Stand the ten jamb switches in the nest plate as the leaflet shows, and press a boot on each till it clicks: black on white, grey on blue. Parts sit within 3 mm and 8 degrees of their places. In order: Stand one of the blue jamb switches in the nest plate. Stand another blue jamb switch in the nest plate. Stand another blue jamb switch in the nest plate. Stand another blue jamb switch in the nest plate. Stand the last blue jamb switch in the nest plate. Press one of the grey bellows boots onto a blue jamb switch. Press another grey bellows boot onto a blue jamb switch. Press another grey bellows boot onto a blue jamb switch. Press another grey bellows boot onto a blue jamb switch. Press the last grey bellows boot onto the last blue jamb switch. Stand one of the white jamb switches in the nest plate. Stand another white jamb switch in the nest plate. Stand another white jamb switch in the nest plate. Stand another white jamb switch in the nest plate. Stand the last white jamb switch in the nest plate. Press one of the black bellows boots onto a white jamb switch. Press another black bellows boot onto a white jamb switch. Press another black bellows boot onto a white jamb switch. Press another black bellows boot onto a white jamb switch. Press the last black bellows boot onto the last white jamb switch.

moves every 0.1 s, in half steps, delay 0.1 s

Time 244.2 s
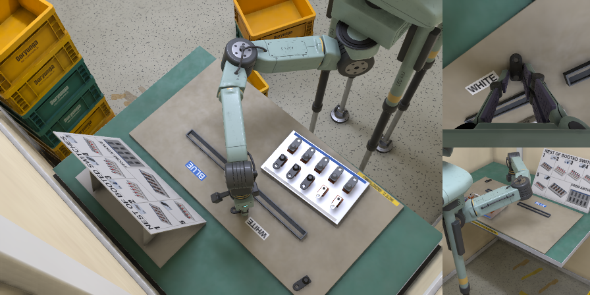C564 R487834363500600500477500597024e488774453

hold
hold
hold
hold
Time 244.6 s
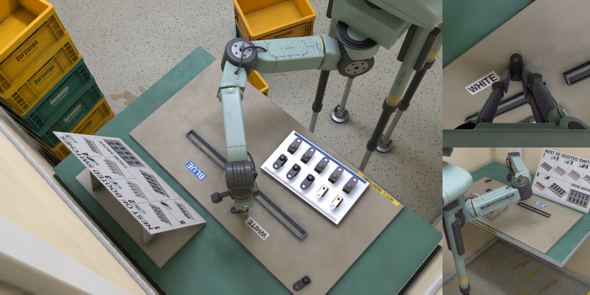C564 R487834363500600500477500597022e488774453

hold
hold
R500490500
R500480500
R500466500
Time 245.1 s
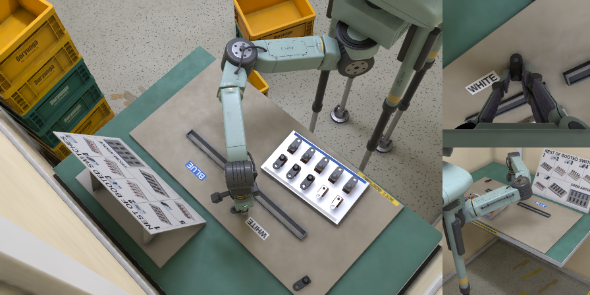C564 R487833363500600500477500597022e488773453

R503454499500498500500
R512444500500492500500
R526440504500484500500
R552458510500480500500
